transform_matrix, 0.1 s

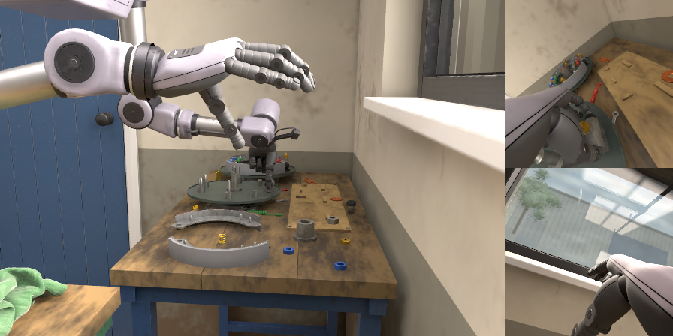R 381 -256 310, 70 26 -67, 71 -17 68, 96, tips 15 -12 123, 26 105 124, 5 106 125, -16 106 122, -40 102 103. L 326 460 59, 0 -1 -100, 12 -99 1, 30, tips 14 -17 123, 23 -79 126, 5 -45 63, -12 -43 55, -28 -40 51. Base. Camera 423 -826 346, -11 98 -19, 99 11 0
right matrix: -0.065 0.713 0.698 0.381 0.950 -0.169 0.261 -0.256 0.304 0.681 -0.666 0.310; gripper: 0.096; thumb: 0.015 -0.012 0.123; index: 0.026 0.105 0.124; middle: 0.005 0.106 0.125; ring: -0.016 0.106 0.122; little: -0.040 0.102 0.103
left matrix: 0.993 0.119 -0.002 0.326 0.119 -0.993 -0.010 0.460 -0.003 0.010 -1.000 0.059; gripper: 0.030; thumb: 0.014 -0.017 0.123; index: 0.023 -0.079 0.126; middle: 0.005 -0.045 0.063; ring: -0.012 -0.043 0.055; little: -0.028 -0.040 0.051
base: 0.000 0.000 0.000

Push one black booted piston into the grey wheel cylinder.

right matrix: -0.065 0.713 0.698 0.381 0.950 -0.170 0.262 -0.256 0.305 0.681 -0.666 0.310
left matrix: 0.993 0.118 -0.001 0.327 0.118 -0.993 -0.007 0.460 -0.002 0.007 -1.000 0.059; gripper: 0.015; thumb: 0.020 -0.048 0.116; index: 0.020 -0.048 0.117; ring: -0.012 -0.042 0.056
